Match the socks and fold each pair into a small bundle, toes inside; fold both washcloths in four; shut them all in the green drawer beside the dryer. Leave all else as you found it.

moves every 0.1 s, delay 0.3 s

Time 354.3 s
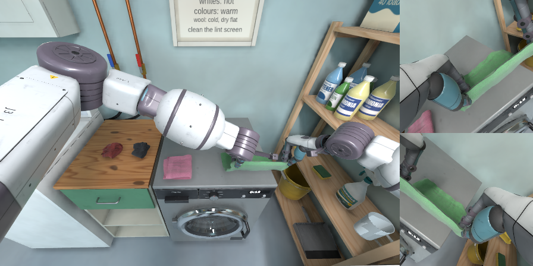C540 R592633357500600501483499599000t520551653i535564656m506568653e663578237 L539638357500600500482500402000t519451653i531436655m505437654e427535336 E500540

R501503494
hold
hold
hold
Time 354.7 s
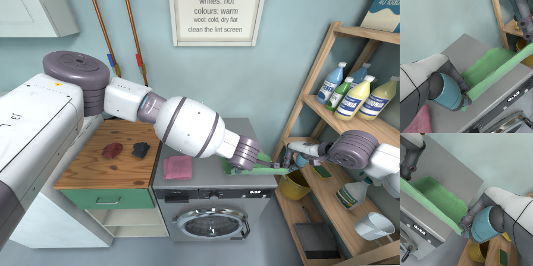C540 R592635352500600501483499599000t520551653i535564656m506568653e665573233 L538641352500600500482500402000t519451653i531436655m505437654e427539336 E500540

hold
R500499504498500499500 L499498503499500500500
R500497508496500499500 L499497507497500501500
R499496514494500499500 L499496513494500501500
R500495518493499499500t504525490i494480492m501496498 L499495517492500501500
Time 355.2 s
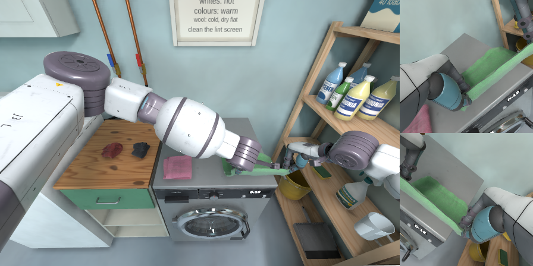C540 R592635352500600500483500599000t520551653i535564656m506568653e666572233 L538641352500600500482500402000t519451653i531436655m505437654e427540336 E500540

R498496521492499498500t504524491i494481492 L499495520491500501500e497493499
R498496523491500498500t503520493i494484494m500498499 L498495522491500502500e499493499
R498499523490500498500t503513496i496487495m500499500 L498497522490500502500e501496500
R499500524490500498500t505514495 L498499522490500501500e501501500
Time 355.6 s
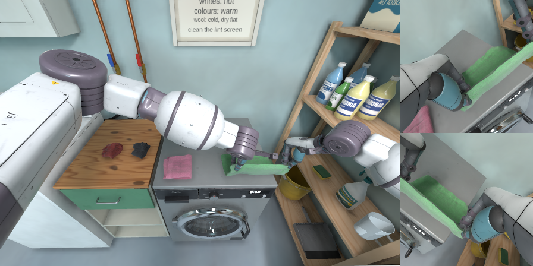C540 R592634357501600492483508598000t520551653i534564656m506568653e662580239 L538639356499600492482492402000t519451653i531436655m505437654e426538336 E500540

R499504524490500497500t505517494i499484494m501498499 L498502522490500501500e502504501
R499503525490500497500t505520492i498483493m500497498 L498502523490500501500
R498507524490499497500t506523491i497481492m500496498 L498505521490500501500
R499507524490499498500t505521493i497483494m500497499 L498506521490500501500
